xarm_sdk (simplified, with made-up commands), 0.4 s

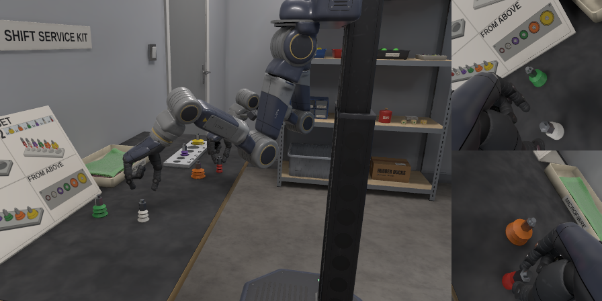R 327 46 47, 0 0 -100, 83 56 0, 7, tips 15 29 124, 16 60 126, 6 44 74, -10 40 66, -21 39 60. L 425 453 99, 0 0 -100, -99 -14 0, 25, tips 15 -19 125, 16 -74 125, 7 -43 74, -10 -40 66, -22 -39 60. Base. Camera 34 1250 448, 21 -94 -28, -98 -22 1
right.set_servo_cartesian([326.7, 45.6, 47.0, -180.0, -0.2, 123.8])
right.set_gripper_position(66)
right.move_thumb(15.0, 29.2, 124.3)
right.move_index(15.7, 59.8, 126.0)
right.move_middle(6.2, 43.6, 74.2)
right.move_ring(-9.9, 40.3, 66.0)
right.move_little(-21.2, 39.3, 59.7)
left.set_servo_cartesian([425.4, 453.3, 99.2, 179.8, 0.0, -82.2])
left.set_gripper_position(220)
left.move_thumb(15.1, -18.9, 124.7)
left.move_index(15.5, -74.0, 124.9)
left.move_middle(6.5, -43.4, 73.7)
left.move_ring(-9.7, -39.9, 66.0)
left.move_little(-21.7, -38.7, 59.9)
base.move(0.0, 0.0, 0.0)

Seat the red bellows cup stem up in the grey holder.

right.set_servo_cartesian([326.8, 45.9, 59.0, -179.9, -0.2, 123.8])
right.set_gripper_position(0)
right.move_thumb(16.1, 42.3, 120.2)
right.move_index(17.0, 47.5, 121.3)
right.move_middle(6.2, 43.7, 69.7)
right.move_ring(-9.9, 40.3, 61.4)
right.move_little(-20.2, 39.3, 55.6)
left.set_gripper_position(214)
left.move_thumb(15.1, -19.0, 124.8)
left.move_middle(6.5, -43.4, 73.9)
left.move_ring(-9.8, -39.9, 65.8)
left.move_little(-21.5, -38.6, 59.9)
base.move(0.2, 0.1, 0.0)
